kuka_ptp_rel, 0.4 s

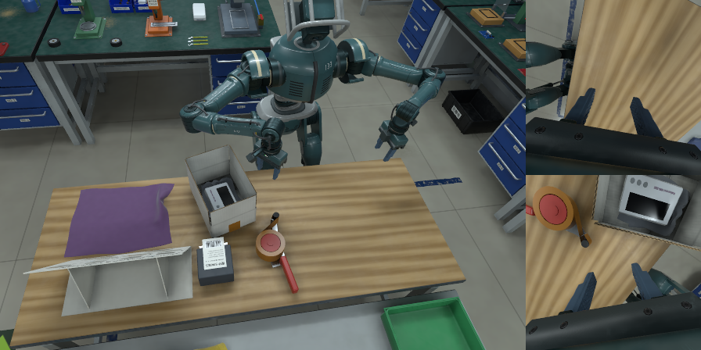R joints 85 58 -72 111 93 -105 -73, 417 -265 236, -2 -2 -100, -81 -58 3, 58. L joints 92 53 -83 110 -83 93 147, 427 207 219, -1 -9 -100, 100 -1 -1, 58. Torso joints 405. Base. Camera 1110 -546 1167, -58 22 -79, 29 96 5

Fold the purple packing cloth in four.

R: PTP_REL {A1 1.84, A2 -7.49, A3 -1.59, A4 -2.57, A5 0.08, A6 -0.12, A7 20.47}
L: PTP_REL {A1 2.30, A2 -8.45, A3 0.14, A4 -0.03, A5 0.50, A6 2.56, A7 11.33}
SET_torso({t1 -3.6})
